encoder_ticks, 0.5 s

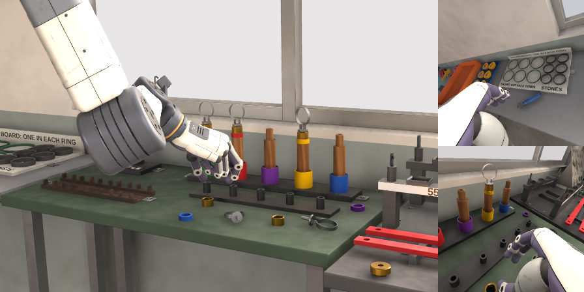R joints -22 21 19 108 -20 -78 113, 335 -558 870, 39 -20 -90, -36 -93 6, 35, tips 15 22 124, 24 72 126, 6 72 126, -10 40 66, -21 40 59. L joints 56 4 -45 93 17 -103 46, 609 -5 1147, 0 0 -100, -100 0 0, 96, tips 15 12 123, 21 -106 124, 4 -106 125, -13 -107 122, -28 -104 102. Torso joints 842. Base. Camera -955 -277 1220, 95 -21 -22, -23 -97 -3
1800,2282,2260,3272,1822,1159,3334,35,15,22,124,24,72,126,6,72,126,-10,40,66,-21,40,59,2687,2095,1538,3102,2238,874,2576,96,15,12,123,21,-106,124,4,-106,125,-13,-107,122,-28,-104,102,842,0,0,2048

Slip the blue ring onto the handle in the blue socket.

1808,2286,2194,3305,1870,965,3201,35,15,22,124,24,73,126,6,72,126,-10,40,66,-22,40,58,2687,2095,1539,3102,2238,874,2576,96,15,12,123,21,-106,124,4,-106,125,-13,-107,122,-28,-104,102,842,0,0,2048
